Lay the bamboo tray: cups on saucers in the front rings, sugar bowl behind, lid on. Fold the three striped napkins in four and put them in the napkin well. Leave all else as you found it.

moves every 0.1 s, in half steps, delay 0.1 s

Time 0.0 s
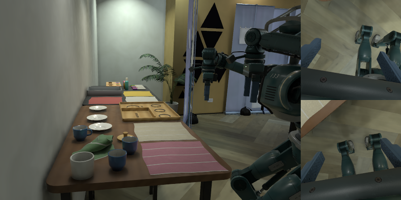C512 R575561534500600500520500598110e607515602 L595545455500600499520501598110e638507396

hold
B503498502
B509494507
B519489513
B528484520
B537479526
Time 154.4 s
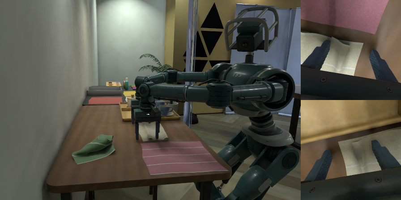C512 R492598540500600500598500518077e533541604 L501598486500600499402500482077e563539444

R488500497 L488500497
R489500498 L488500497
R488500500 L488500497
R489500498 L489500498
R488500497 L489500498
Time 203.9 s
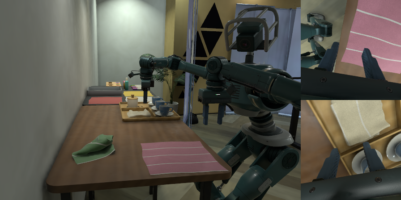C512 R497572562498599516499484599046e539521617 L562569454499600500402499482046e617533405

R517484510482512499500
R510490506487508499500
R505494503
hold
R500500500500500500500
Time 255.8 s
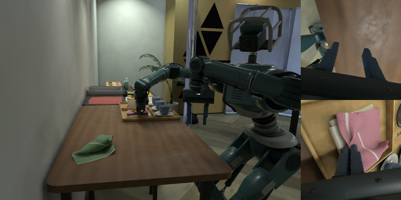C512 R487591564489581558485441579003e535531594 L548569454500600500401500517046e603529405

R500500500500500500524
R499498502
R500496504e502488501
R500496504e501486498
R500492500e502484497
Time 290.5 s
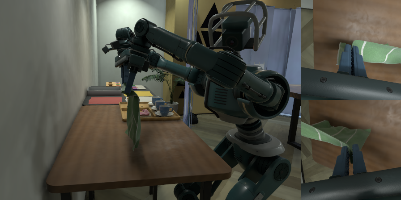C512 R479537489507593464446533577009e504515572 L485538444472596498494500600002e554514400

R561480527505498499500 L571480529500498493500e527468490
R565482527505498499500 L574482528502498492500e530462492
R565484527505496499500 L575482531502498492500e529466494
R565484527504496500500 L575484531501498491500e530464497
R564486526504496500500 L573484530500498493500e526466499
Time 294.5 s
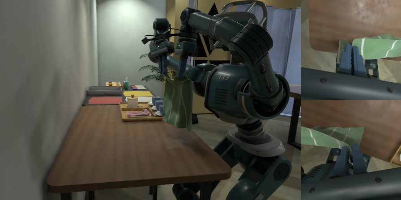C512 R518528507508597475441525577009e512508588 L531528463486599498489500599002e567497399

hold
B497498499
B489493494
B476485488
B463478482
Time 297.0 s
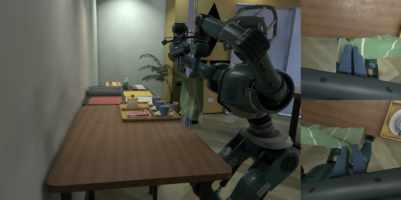C512 R541528538506597475448525582009e543508620 L550528494486599500499500600002e579497426

hold
hold
hold
hold
hold
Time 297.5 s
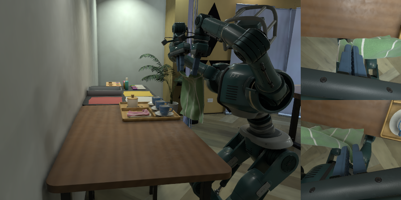C512 R541528538506597475448525582009e543508620 L550528494486599500499500600002e579497426

hold
hold
hold
hold
hold
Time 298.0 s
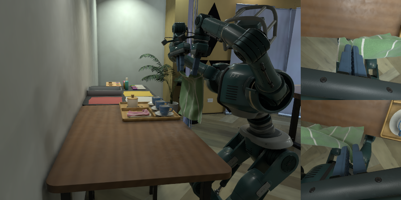C512 R541528538506597475448525582009e543508620 L550528494486599500499500600002e579497426

hold
hold
hold
hold
hold
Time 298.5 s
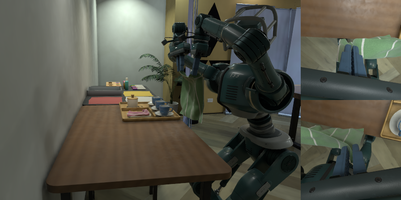C512 R541528538506597475448525582009e543508620 L550528494486599500499500600002e579497426

hold
hold
hold
hold
R498506499 L497506498
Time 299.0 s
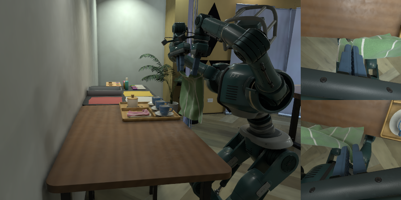C512 R541528538506597475448525582009e543508620 L550528494486599500499500600002e579497426

R494514499 L494514499
R489522498 L490520497
R489526498 L489522496
R488526497 L488526497
R485526498 L485526498
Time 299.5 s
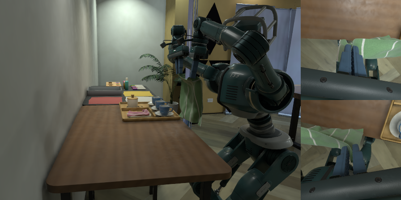C512 R540532538506597475448525582009e542510621 L548532493486599500499500600002e578500425

R480530498 L480528495
R477532496502502501500 L475530495
R471532494 L471534494
R466532494 L466534494
R462536494 L462536494
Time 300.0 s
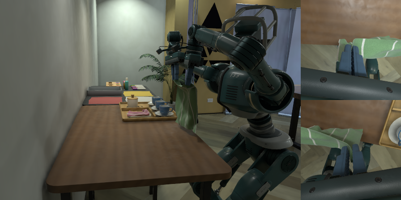C512 R533540537505597475449524583009e539515620 L541541492486599500499500600002e575505424

R462536494e494514499 L462536494e491516499
R464538495 L463538492
R462538494 L463538492
R462540494 L462540494
R460540493 L460540493
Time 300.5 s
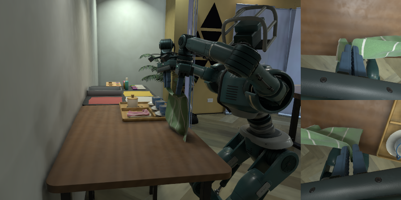C512 R524549535505597475449524583009e538519619 L532549490486599500499500600002e572509424

R460540493 L460540493
R460540493 L460540493
R460542493 L458542492
R459542494 L458542492
R457542493 L458542492
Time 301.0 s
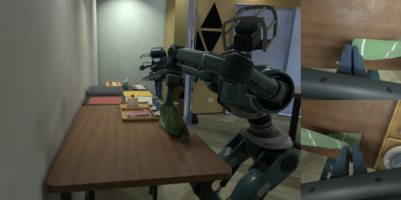C512 R513560533505597475449524583009e535525616 L522560488486599500499500600002e568516425

R460540493 L460540493
R460538493 L460538493
R460538493 L460538493e487514511
R460540493 L458540492e486516512
R459540494 L460540493e485518514
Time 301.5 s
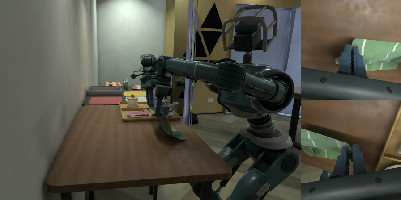C512 R501572531505597475449524583009e531531611 L509572486486599500499500600002e564522428

R459540494 L460540493
R457540493 L458538492
R460538493 L460538493
R462534494 L463534492
R465532493 L465532493
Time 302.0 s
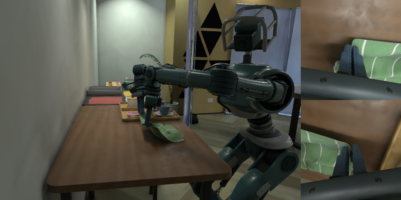C512 R491582529505597475449524583009e529535606 L500582484486599500499500600002e560527431

R466528494 L466530494
R468526495 L468530495
R470522496 L471526494
R473520495 L474524494
R475518495500500500500 L475522495
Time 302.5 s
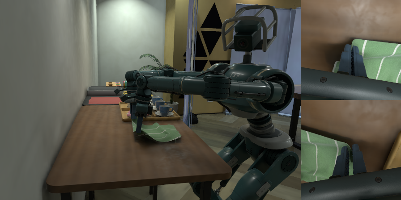C512 R482589527505597475449524583009e528539600 L491590482486599500499500600002e557532435

R477518496 L477522496
R479516497 L479520497
R480516498 L480518498
R483516497 L483516497
R486514496 L486514496
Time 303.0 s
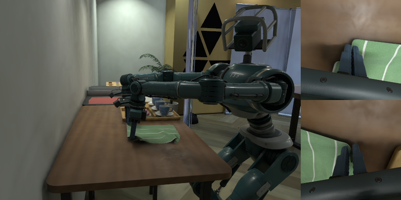C512 R476594526505597475449524583009e527541594 L485595481486599500499500600002e555535440

R489510498 L488510497
R494504499
R497502501
hold
hold
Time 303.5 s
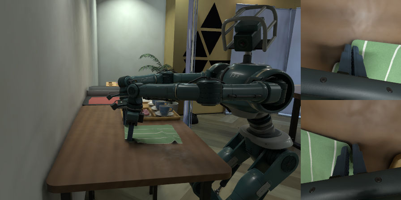C512 R474596526505597475449524583009e527542591 L482598481486599500499500600002e554537442

R500500500500500500513 L500502500500498500540
L501504498501498498540
R499498506 L501504494501500498540
R498500511 L502502489
R498500515 L504502486
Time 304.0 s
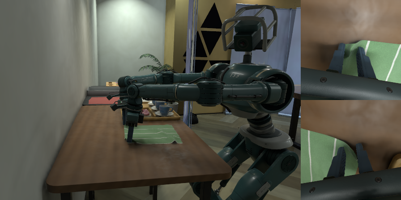C512 R474596527505597475449524583022e527542591 L482598480486599500499500600028e554537441

R499500513 L503502483
R497500512 L503500483
R496500514 L502500485
R498500515 L503498483
R498500515 L504498481
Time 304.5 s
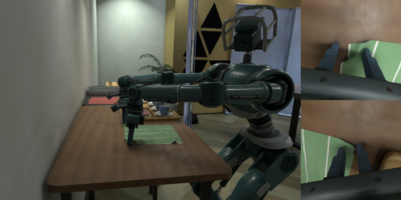C512 R473596530505597475449524583022e527542594 L483598476486599500499499600046e555537438

R497500512 L504496481
R498498511 L502496480
R499496509 L503496479
R499490506 L503494479
R498482503 L503486483
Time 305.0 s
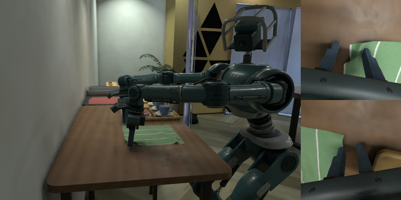C512 R473596533505597475449524583022e527542597 L484597471486599500499499600046e557537435

R501474503 L504478486
R505466499 L508468491
R509462496501500498525e501474503 L510464494e505490491
R510474499501504498500 L511474497500494500500e504484493
R508488502501510498500 L509488501500488500500e506484494
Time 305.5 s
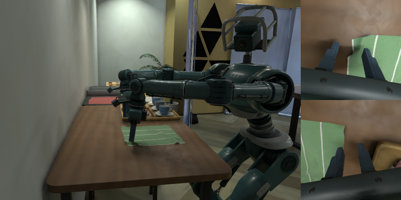C512 R474588533505597475449524583031e527538597 L486590468486599500498500600046e559534432

R510494503501516498500 L510494503501484498500
R510494503504520498500 L511496504501480498500
R512494503504522498500 L514492504501478498500
R513492501504524498500 L516490505501476498500
R514492504504528498500 L516490505502472497500
